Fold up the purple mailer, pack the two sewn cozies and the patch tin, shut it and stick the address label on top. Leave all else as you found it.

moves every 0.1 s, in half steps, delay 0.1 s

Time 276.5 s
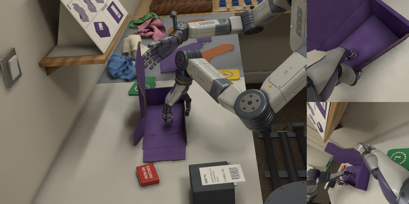C528 R499663651517509402402515485030t555604574i527643597m504653602r483645597l460622585e595659712 L508695584535594497593465492054t516462619i521395625m504391625r488393621l472397603e554655512

hold
hold
hold
R478504483
R462504464
R452504452
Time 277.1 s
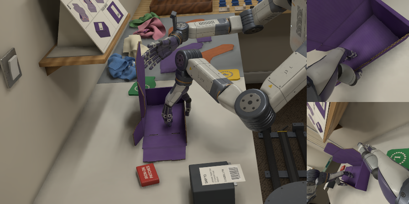C528 R498663650516509402402515485030t555604574i527643597m504653602r483645597l460622585e595658712 L508695584535594497593465492054t516462619i521395625m504390625r488393621l472397603e554655512

R458504452
R490504460
R523506466
R545506470
R547504471
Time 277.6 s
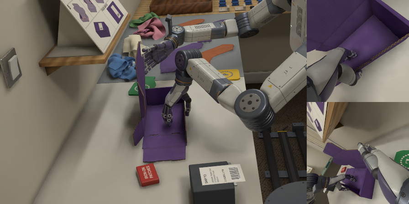C528 R494663639516509402402515485030t555604574i527643597m504653602r483645597l460622585e590660707 L508695584535594497593465492054t516462619i521395625m504391625r488393621l472397603e554655512

R544504468
R542504462e530498518
R535504453i500498502m500499502e519498512
R526504443i501498503m500499502e506502502
R509504435e489508489
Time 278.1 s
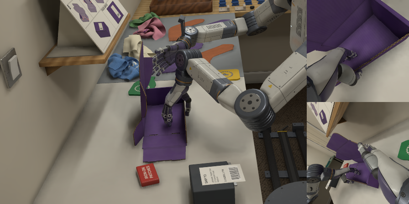C528 R506663632515510402402515487031t555604574i526645595m504654600r482646596l460622585e599660712 L508695584535594497593465493054t515462619i521395625m504390625r488393621l472397603e554655512

R495504434r501499501e475510480
R479504437m500498503e463510473
R465504444
R454504453i500500499m500497504
R448504463m500498503
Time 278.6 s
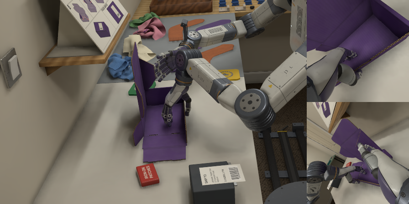C528 R505663616515509402402515486030t555604574i527643598m504655600r483644598l460622585e591662707 L508695584535594497593465492054t516461619i521395625m504390625r488393621l472397603e554655512

R460506476
Rm500499501
hold
R493504502m500499500
Rm500501498
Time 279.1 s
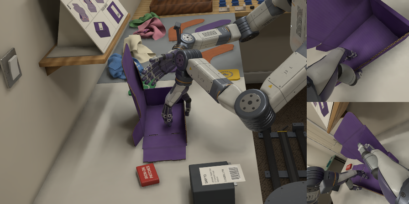C528 R500663612516509402402515486029t555604574i527643597m504652604r483644598l460622585e587663703 L508695584535594497593465492054t516461619i521395625m504390625r488393621l472397603e554655512

Rm500500499
R497506503
R520506520
R542506542m500502498
R543504563m500502498
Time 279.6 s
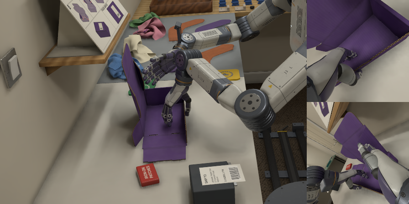C528 R503663615516510402402515486028t555604574i527643597m505651604r483644598l460622585e592663707 L508695584535594497593465492054t516461619i521395625m504390625r488393621l472397603e554655512

R527502576
R516500581
R517496579e543480533
R533492570e550472538
R549486563
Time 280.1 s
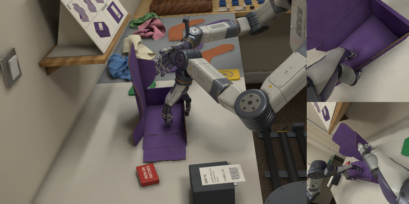C528 R511662633516510402402515486029t555604574i527643597m505653602r483644597l460622585e605658716 L508695584535594497593465492054t516461619i521395625m504390625r488393621l472397603e554655511

R557484558
R554484555
R532492535
R508500514
hold
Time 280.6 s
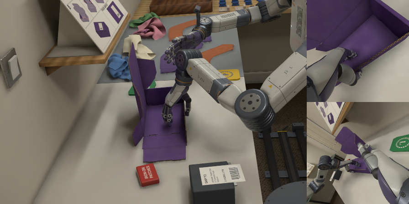C528 R524658646516510402402515486029t555604574i527643597m505653602r483644597l460622585e617651723 L508695584535594497593465492054t516461619i521395625m504390624r488393621l472397603e554655512

R492504499
hold
Rt504498501i499499502
Rt519481511i498491510m500494506r500498502l500500501
Rt522453530i496481518m500480516r502489510l502498503
Rt500424544i495472522m499469519r503479517l506491511
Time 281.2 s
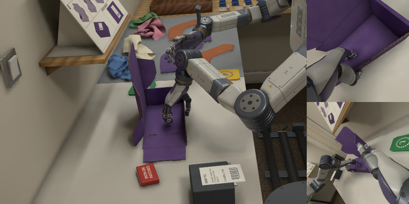C528 R524658646516509402402515485032t561600577i526641599m505652603r483644598l460623585e617651723 L508695584535594497593465492054t516461619i521395625m504390625r488393621l472397603e554655512

Rt457409540i496473517m499468515r504475518l509486514
Rt441426523i498480511m500475509r503473514l510485514
Rt458459506m500483504r502481508
Rt480480497
Rt492492497l502498502
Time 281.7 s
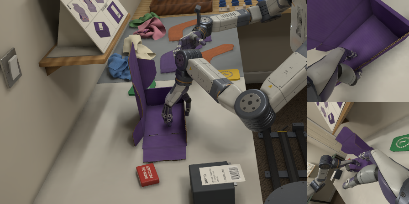C528 R524658645516509402402515485096t524496625i521606624m504611625r487610620l471606601e617651723 L508695584535594497593465492054t516461619i521395625m504390625r488393621l472397603e554655512

R488508491508500501500t493511500i500485501m500487500r500487501l501491505 L503528497t500499500i500499500m500493499l500499500
R480512473521500501500t496515501i500484501r500487500 L503524497t500499500i500499500m500500501
R472516455537502503500t498516501i500486501m500488500r500488500 L503514497t500502500i500498499m500501500r500499500l500499499
R469518441549502506500t500512500i500489500m500488500r500489500l501494503 L506504496t500505501m500500501l500498499
R472518434557502507500t500504500i500495500m500488500r500489500l501489503 L511490498t499521504i500499500m500501501l500499500
